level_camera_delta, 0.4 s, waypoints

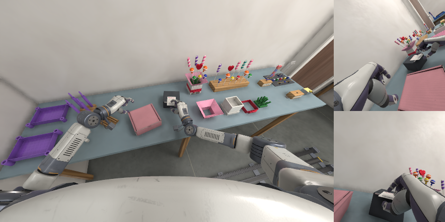R 34 586 476, -55 48 68, 9 -78 62, 16, tips 15 25 124, 15 69 125, 6 44 74, -10 41 66, -21 40 59. L -221 519 411, 30 84 46, -45 55 -70, 32, tips 15 -14 125, 15 -79 126, 7 -44 75, -10 -40 66, -22 -39 59. Base. Head 0 54. Camera 669, 0 81 59, 100 0 0

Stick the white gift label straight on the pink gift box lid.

R500500503500500500498t500501500i500499500m500500500r500500500l500499500 L500500500500500500501t500501500i500501500m500500500r500499500l500500500 B500500500 E501500
